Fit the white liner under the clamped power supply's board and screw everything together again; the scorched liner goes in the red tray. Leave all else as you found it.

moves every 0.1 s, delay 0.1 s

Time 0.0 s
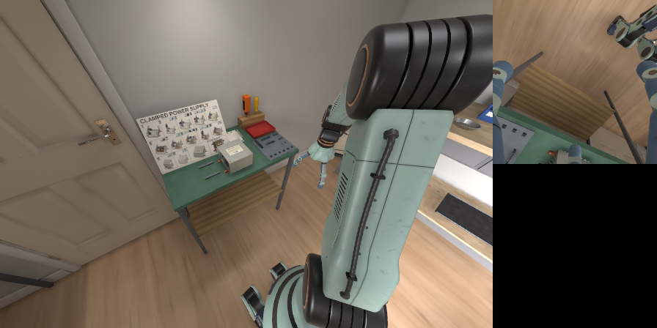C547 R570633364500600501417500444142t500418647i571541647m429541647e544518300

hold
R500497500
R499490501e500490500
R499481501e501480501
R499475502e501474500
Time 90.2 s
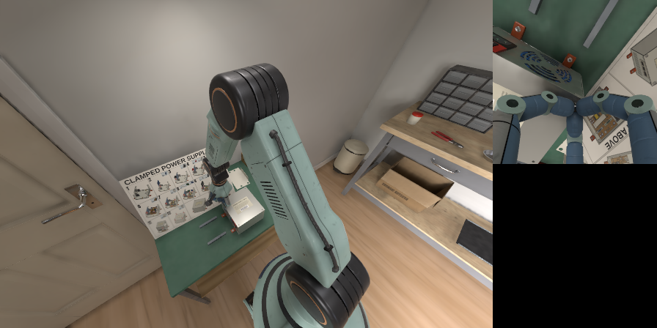C547 R471669350500600500440500580004t500490632i509505632m492505632e498533314

R500500500500483500500
R500500500500489500500
hold
hold
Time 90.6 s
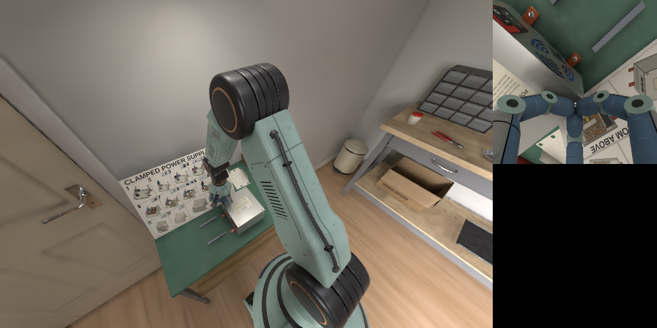C547 R471669350500600500423500564004t500490632i509505632m492505632e498533314

R500499500
hold
R500498500
R500496500
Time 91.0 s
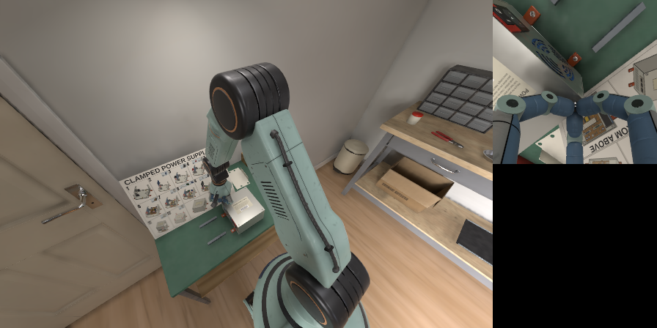C547 R471669350500600500423500564004t500490632i509505632m492505632e499532314

R505490501500501500500
R513486504500502500500
R528490508500505500500
R542496512500508500500
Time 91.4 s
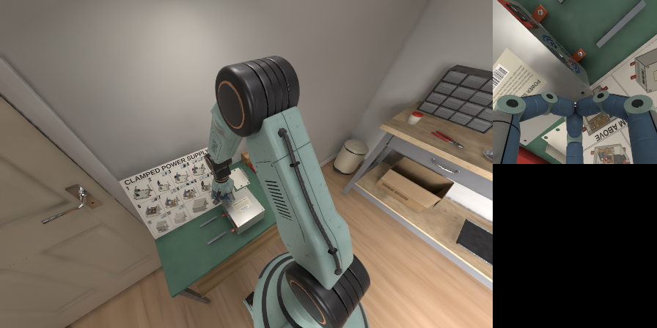C547 R475665351500600500425500566004t500490632i509505632m492505632e502530312

R549499514500509500500
R551500514500509499500
R551500514500508499500
R551501514500508499500
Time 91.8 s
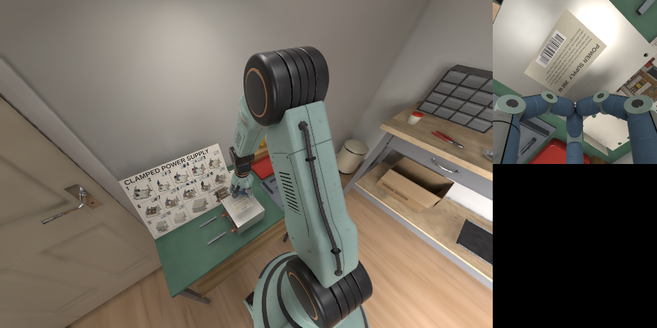C547 R496664357500600500434500575004t500490632i509505632m492505632e512527315

R551502513500509499500
R551505511500508500500
R552508509500505500500
R552511508
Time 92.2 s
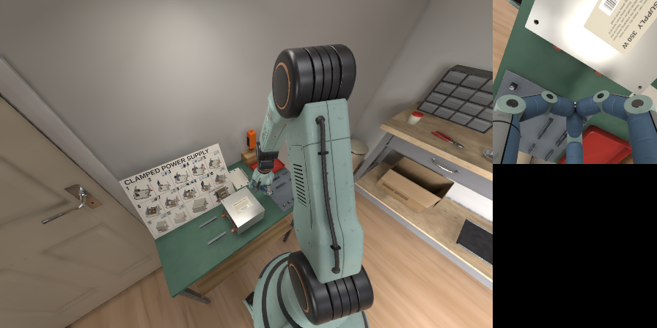C547 R519666362499600500443500582004t500490632i509505632m492505632e523527319

R550513507
R550514505
R551515505
R550516505m507497495
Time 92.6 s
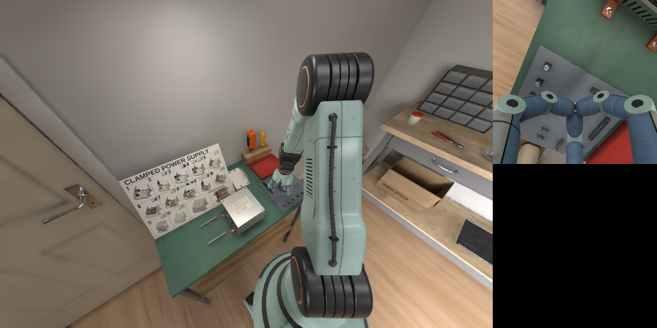C547 R542671364499600500444500583004t500490632i509505632m492505632e535531325

R549517505
R546519505
R537523507
R526525507
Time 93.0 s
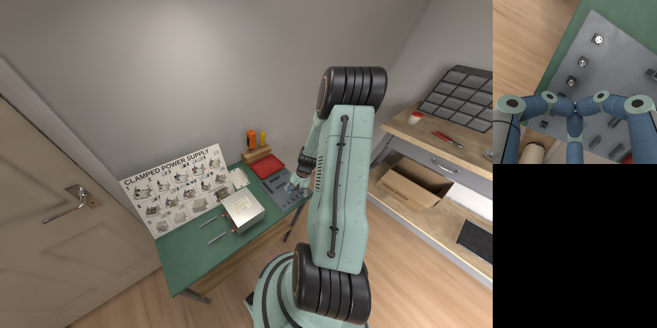C547 R563679367499600500444500583004t500490632i509505632m492505632e548537331

R512516504
R503506501
hold
hold
